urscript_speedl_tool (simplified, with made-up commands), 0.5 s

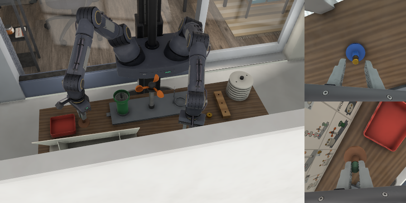R -312 1142 855, 0 100 0, -72 0 70, 12. L 187 1181 800, 0 100 0, -97 0 23, 36. Base. Camera 1262, 1 77 64, 100 -1 0

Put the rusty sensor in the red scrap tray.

right: speedl(in_tool([0.122, 0.173, 0.046, 0.00, 0.00, 0.15]), a=5)
right: rq_move(238)
left: speedl(in_tool([0.000, 0.000, 0.000, 0.00, 0.00, 0.00]), a=5)
left: rq_move(171)
set_base([0.000, 0.000, 0.000])
